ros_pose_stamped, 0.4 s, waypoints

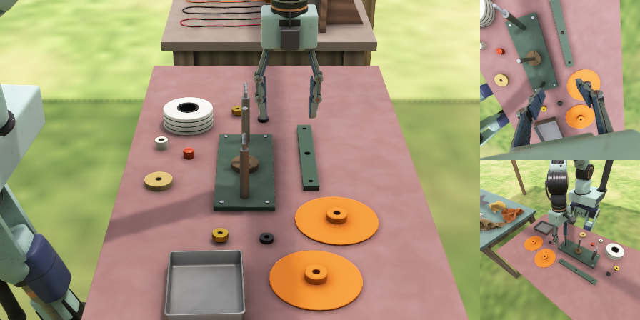R 552 176 191, 1 -1 -100, 100 6 1, 76. Base. Camera 570 -1074 805, -7 86 -50, 100 8 -1
pose: {position: {x: 0.5524, y: 0.1758, z: 0.1909}, orientation: {x: 0.686, y: 0.728, z: 0.002, w: 0.007}}
gripper: {position: 0.0765}
base: {forward: 0.0000, left: 0.0000, turn_left: 0.000}

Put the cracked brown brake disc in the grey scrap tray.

pose: {position: {x: 0.4728, y: 0.2479, z: 0.1852}, orientation: {x: 0.686, y: 0.728, z: 0.000, w: 0.004}}
base: {forward: -0.0001, left: -0.0001, turn_left: 0.000}
